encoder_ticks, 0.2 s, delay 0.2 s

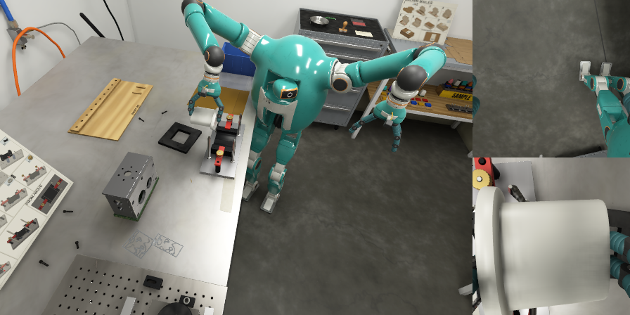R joints 128 67 -107 107 -75 67 -47, 491 -179 1094, 29 1 -96, 30 -95 8, 97, tips 0 -59 146, 12 55 147, -12 54 147. L joints 2 129 17 94 -51 94 -76, 352 435 1193, 0 0 -100, 0 -100 0, 126, tips 0 75 145, 12 -74 147, -12 -74 147. Torso joints 483. Base. Camera 1191 312 1804, -60 -28 -75, -50 86 8
3503,2805,829,3267,1192,2811,1510,97,0,-59,146,12,55,147,-12,54,147,2070,3521,2242,3117,1473,3121,1188,126,0,75,145,12,-74,147,-12,-74,147,483,0,0,2048

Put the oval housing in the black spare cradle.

3486,2699,831,3369,1104,2761,1696,82,0,-44,147,12,43,148,-12,41,147,2074,3520,2241,3118,1472,3122,1190,126,0,75,145,12,-74,147,-12,-74,147,482,0,0,2048
